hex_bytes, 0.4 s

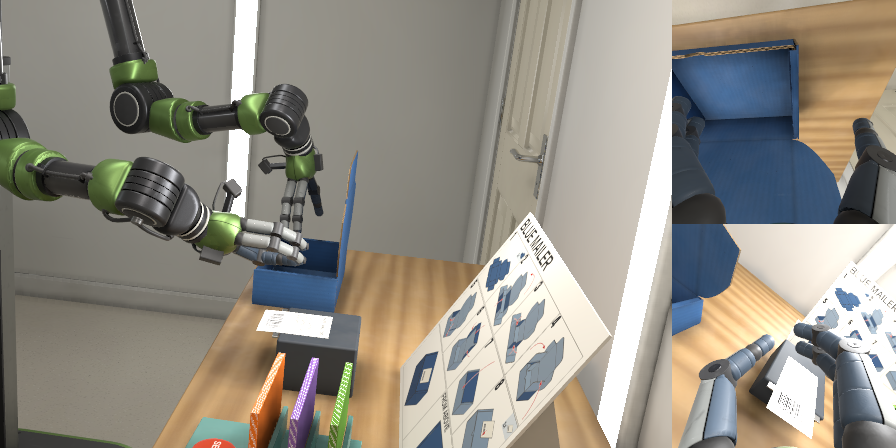R -31 351 1054, 96 25 13, 26 -60 -75, 21, tips 0 -19 145, 12 19 146, -12 20 146. L -21 397 1411, 17 98 -5, 27 0 96, 126, tips 0 85 139, 12 -97 132, -12 -91 136. Base. Camera 503, 3 27 96, 100 -9 0

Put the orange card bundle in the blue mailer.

615AD57C75D63D1C5ED1480080080080080080080080080076960C6B2B35727B3000080080080080086E85680082E825800800800
